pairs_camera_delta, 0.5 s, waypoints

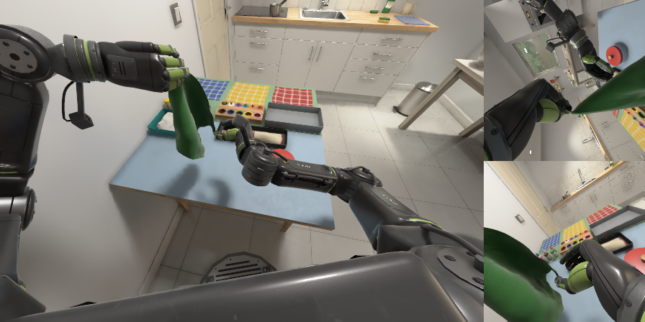R -63 -100 508, -78 -17 60, 54 -67 51, 28, tips 15 25 124, 21 68 126, 4 68 125, -12 69 121, -27 71 109. L -144 -194 372, 38 -44 81, -91 -33 25, 0, tips 9 -50 122, 21 -47 125, 2 -54 128, -12 -47 122, -28 -49 109. Base. Camera 577, 0 -61 -79

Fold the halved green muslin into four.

R: position x=-6 y=-9 z=-3 rotation rx=-0.4 ry=+3.1 rz=+3.1 grip=+1 thumb thumb_x=+0 thumb_y=+0 thumb_z=+0 index index_x=+0 index_y=+0 index_z=+0 middle middle_x=+0 middle_y=+0 middle_z=+0 ring ring_x=+0 ring_y=+1 ring_z=+0 little little_x=+0 little_y=+0 little_z=+0 | L: position x=+1 y=-2 z=+1 rotation rx=-0.1 ry=-5.0 rz=-6.6 thumb thumb_x=+11 thumb_y=-31 thumb_z=-19 index index_x=-3 index_y=+20 index_z=-11 middle middle_x=+4 middle_y=+19 middle_z=-10 ring ring_x=+0 ring_y=-1 ring_z=+0 little little_x=+0 little_y=+0 little_z=+0 | base forward=+1 left=+0 turn_left=+0.0
